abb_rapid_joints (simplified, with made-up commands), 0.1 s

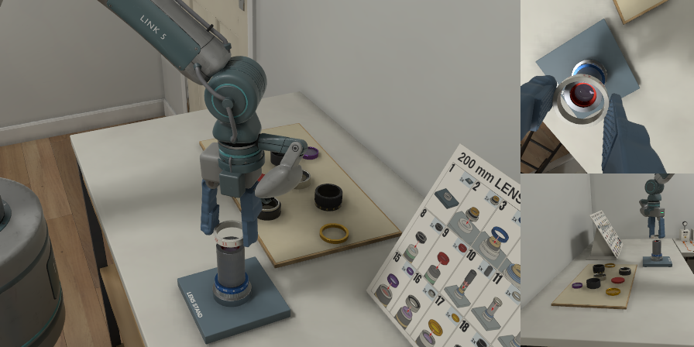R joints 36 25 106 -1 46 101, 460 -309 152, 3 -3 -100, 69 -72 4, 54. Torso joints 163. Base. Camera 172 -1038 757, 33 78 -53, 92 -40 0
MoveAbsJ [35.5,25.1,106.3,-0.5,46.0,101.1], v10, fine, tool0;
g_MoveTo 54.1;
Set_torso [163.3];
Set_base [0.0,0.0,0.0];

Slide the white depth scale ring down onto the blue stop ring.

MoveAbsJ [35.7,25.3,106.6,-0.8,45.5,101.1], v40, fine, tool0;
g_MoveTo 41.3;
Set_base [0.2,-0.1,0.0];
